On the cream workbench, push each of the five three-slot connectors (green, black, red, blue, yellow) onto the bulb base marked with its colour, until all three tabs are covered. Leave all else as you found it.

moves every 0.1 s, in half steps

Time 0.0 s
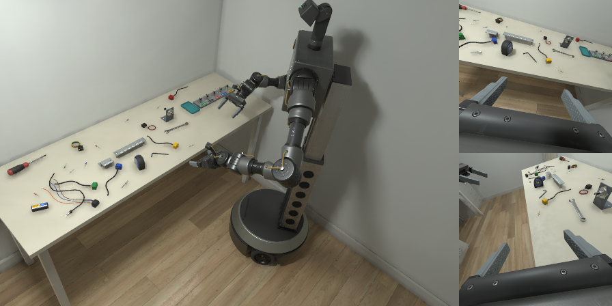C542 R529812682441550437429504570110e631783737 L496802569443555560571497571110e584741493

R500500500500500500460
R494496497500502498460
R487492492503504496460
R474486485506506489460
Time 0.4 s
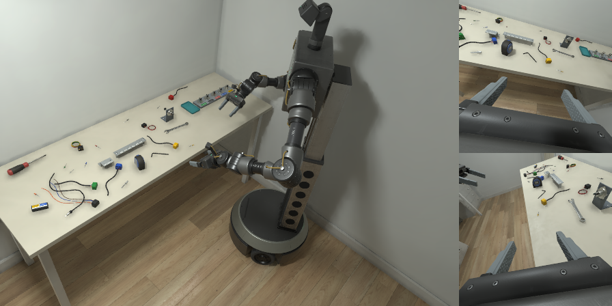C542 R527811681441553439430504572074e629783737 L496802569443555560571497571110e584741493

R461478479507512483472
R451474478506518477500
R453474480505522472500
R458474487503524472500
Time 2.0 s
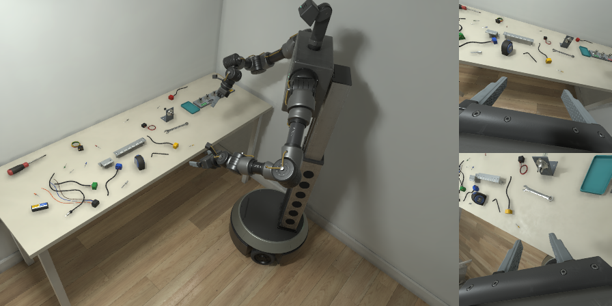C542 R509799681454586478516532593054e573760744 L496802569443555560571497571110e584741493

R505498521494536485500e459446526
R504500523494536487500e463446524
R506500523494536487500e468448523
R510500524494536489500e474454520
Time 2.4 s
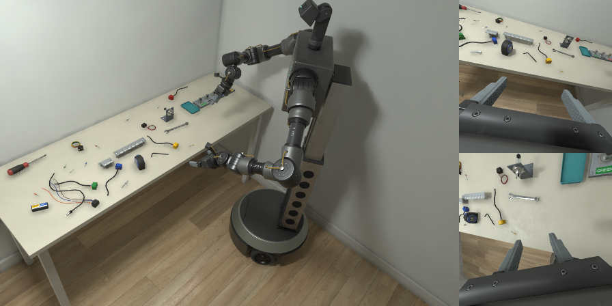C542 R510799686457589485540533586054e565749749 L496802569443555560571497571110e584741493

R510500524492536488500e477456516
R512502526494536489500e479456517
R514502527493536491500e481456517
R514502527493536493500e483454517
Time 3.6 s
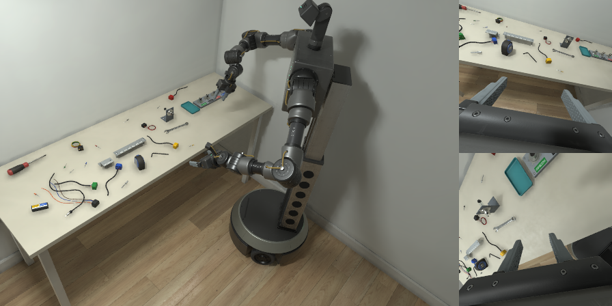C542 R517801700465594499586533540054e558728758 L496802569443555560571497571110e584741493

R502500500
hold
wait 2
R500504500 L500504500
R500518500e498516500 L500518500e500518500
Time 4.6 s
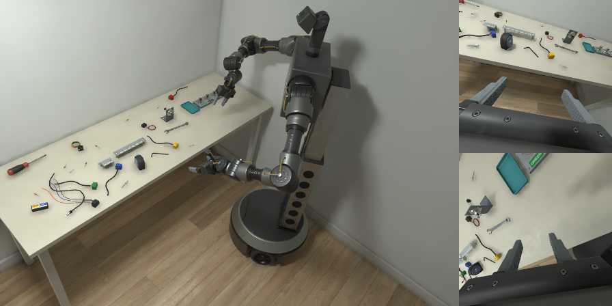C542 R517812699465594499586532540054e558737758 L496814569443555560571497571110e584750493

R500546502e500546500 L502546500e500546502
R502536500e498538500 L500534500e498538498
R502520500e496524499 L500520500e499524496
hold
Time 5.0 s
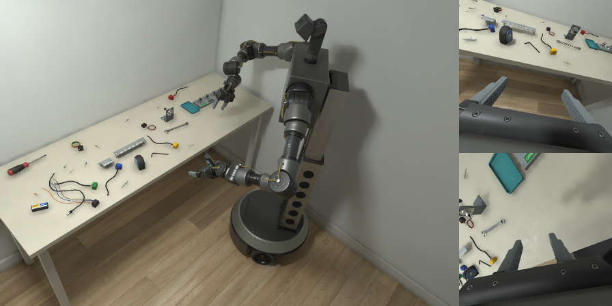C542 R517818700465594499586533540054e558745758 L496820569443555560571497571110e584758493

hold
hold
hold
hold
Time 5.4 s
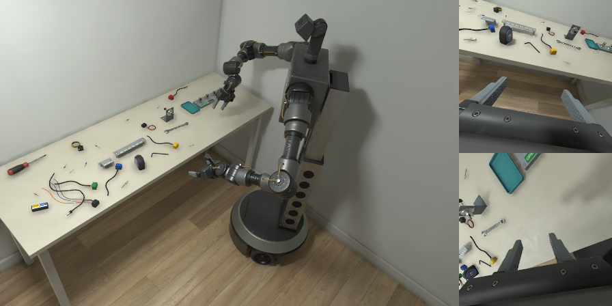C542 R517818700465594499586533540054e558744758 L496820569443555560571497571110e584758493

B502500503
B507500509
B514500518
B521501528
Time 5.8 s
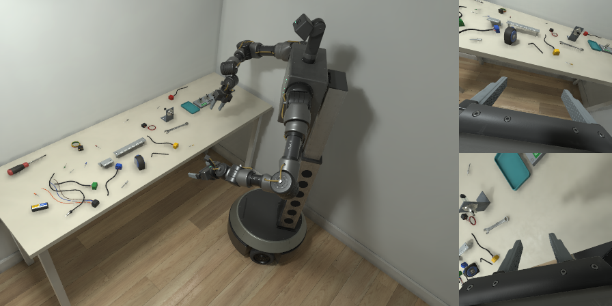C542 R511818696465594498584533543054e551744756 L495819565440555558568497573110e585758492

R494502499 B527501536
R494502497 L498502498 B533501542
B538502549
B543502557
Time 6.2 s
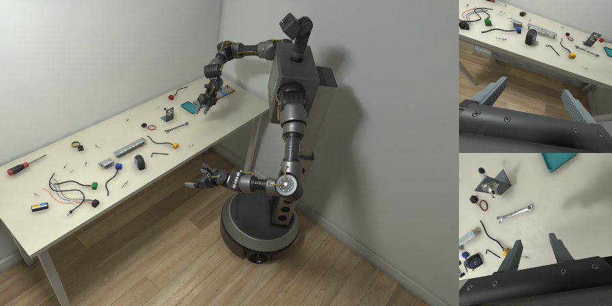C542 R488818680465594493577533555054e522745747 L491819548433555549557497582110e590758489

B548503562
L498502498 B552503567
B555504573
B559504577
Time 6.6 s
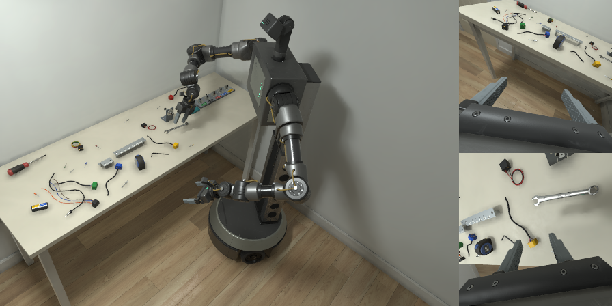C542 R458818651468594485564533570054e479745724 L490819523424555533538497592110e598758486

R501500496 B561504578
B562505580
L500500498 B562505583
B562505580
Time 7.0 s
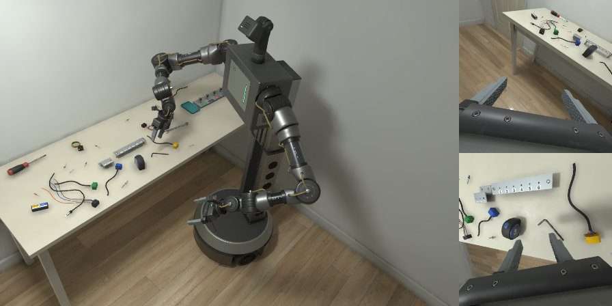C542 R432819610473594478545533583054e435745686 L494820493418555514515497599110e609758485

B562505578
B559505577
B557504573
B554504568
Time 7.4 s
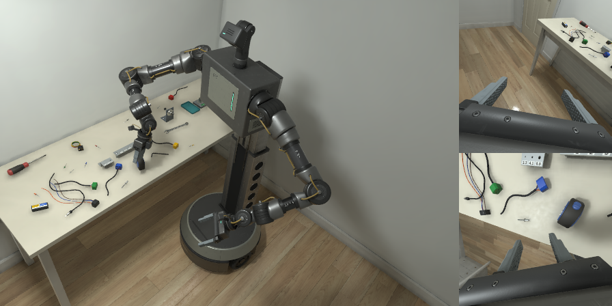C542 R417819567478594473524532591054e402745641 L505820467417555495491497600110e619758486

B551504566
B546503561
L500500500 B541503551
B536502545
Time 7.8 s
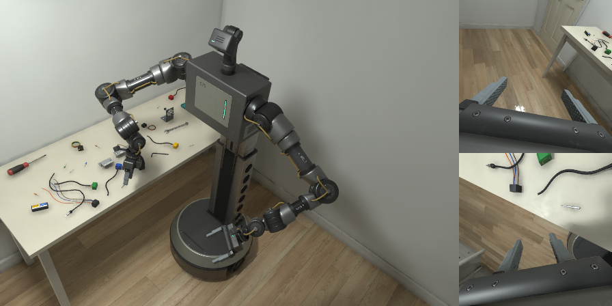C542 R414819531484594469507532594054e384745600 L518820449419555480473496596110e626758489

R501498504 B530502539
R499498504 B524502530
B518501523
L500500502 B511501512
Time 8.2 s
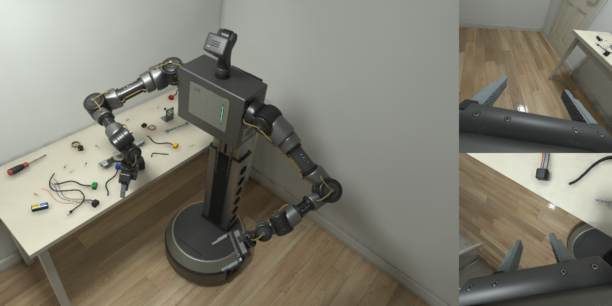C542 R414819514486594468499532595054e378744577 L524820442421555473465496594110e630758490

R499498506 L497498504 B505501506
B507501497
B518501485
B533500469
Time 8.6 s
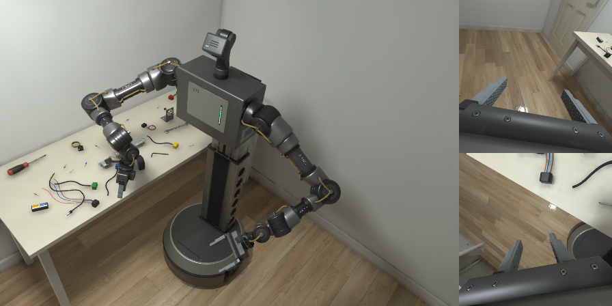C542 R410817513485593467500533594054e375744574 L519819439421555474467497594110e626758486

L492506488 B545499453
R489510492 B554498443
L490502498 B559497438
R497500506 B560496437
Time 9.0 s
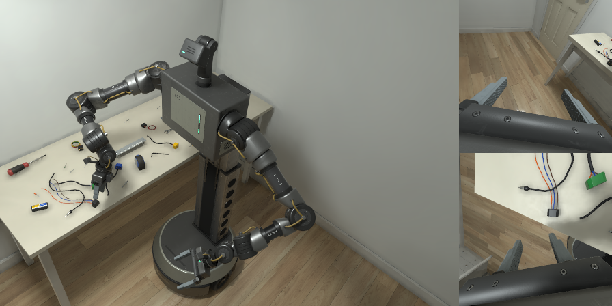C542 R386819511482594470513532594054e360745577 L484820422418555485479496598110e596759455

B558496440
R502498502 B551497448
B541497458
B531498468
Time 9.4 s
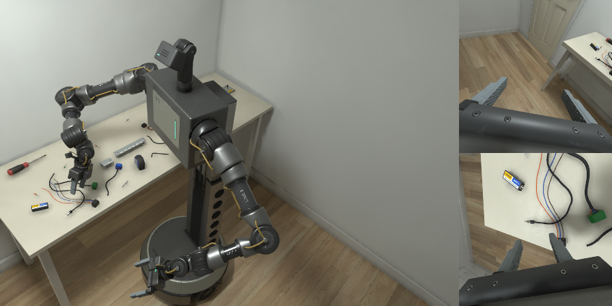C542 R360819516477594474529532590054e346745585 L442820412417556499496496600110e561759428

R506496503 L508496503 B517498483
R506496501 L510496504
hold
hold
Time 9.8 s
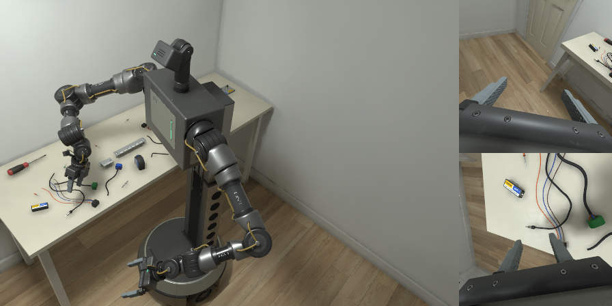C542 R358818517476594474530533590054e343745586 L438819412417555500498497600110e553758423

hold
L494502497
hold
hold
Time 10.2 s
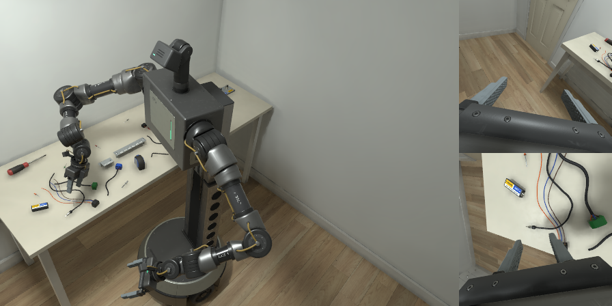C542 R357819516477594474530532590054e343745586 L438820411417556500497497600110e554758423

hold
hold
hold
R501498504498504498500 B500500500
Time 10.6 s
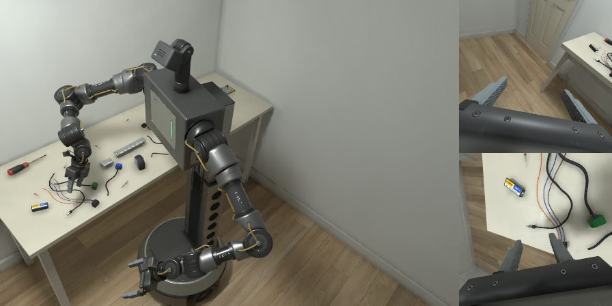C542 R358818516477594474530533590054e343745586 L438820411417555500497497600110e554758423

R507494509496508497500e496486501
R513488516497516495500e490472498
R518484523495524493500e488464498
R524484528493532491500e489458494
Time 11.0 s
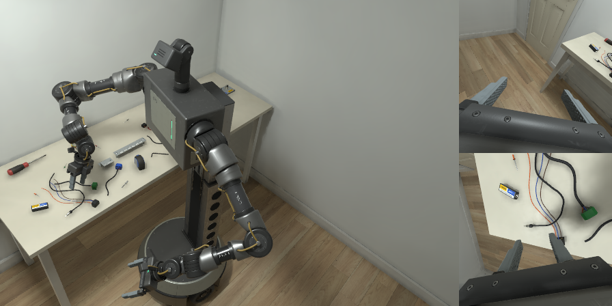C542 R361816520477594474544534583054e342740586 L438820411417555500497497600110e554758423

R525484533493536491500e488452488
R523484534493536491500e488448486
R522486536493536491500e491444482
R523488534495536491500e494446475
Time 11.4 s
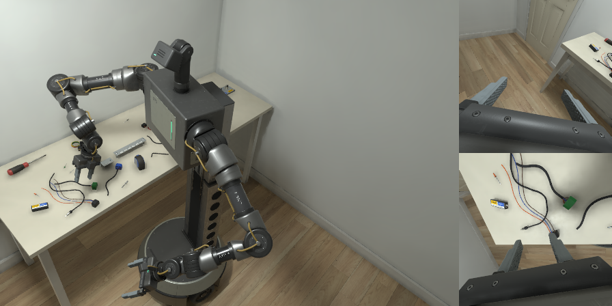C542 R366813528476594475566535566054e339729583 L438820412417555500497497600110e554758423

R521488532498538489500e497442467
R519490532498538489500e502444466
R519492532497536491500e501462472
R517496531497536491500e503480480
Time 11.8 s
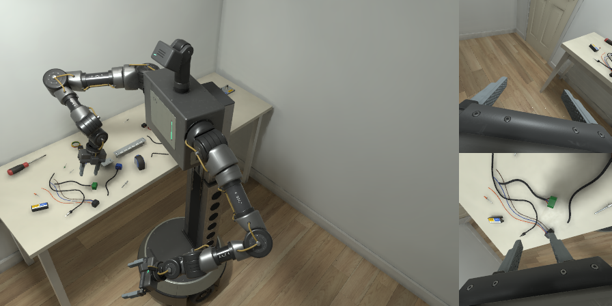C542 R370811534476595479584531545054e339719577 L438820411417555500497497600110e554758423

R515498531497538491500e501486484
R513500531498538489500e503474484
R513500529498538489500e503474484
R512502524500536490500e502486490
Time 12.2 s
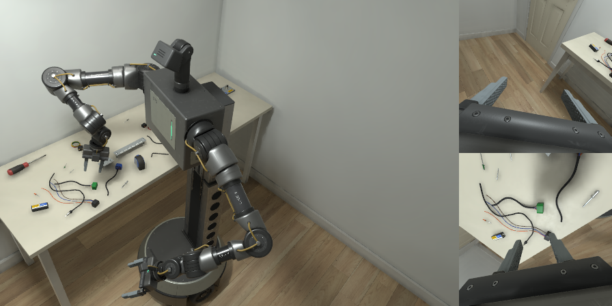C542 R373811540477596484595526519054e340714574 L438820412417555500497497600110e554758423

R510504524500536490500e500496500
R506506523500538488500
R504508523500536488500
R503510521500536488500
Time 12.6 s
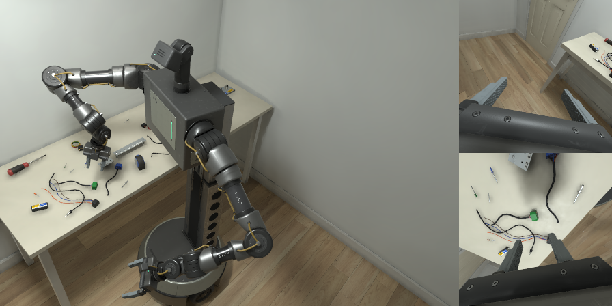C542 R374812545481597488598519496054e339714576 L438820411417555500497497600110e554758423

R503510519502536486500
R502510514502534486500e492516537
R500512512503534484500e493514541
R498514514503534484500
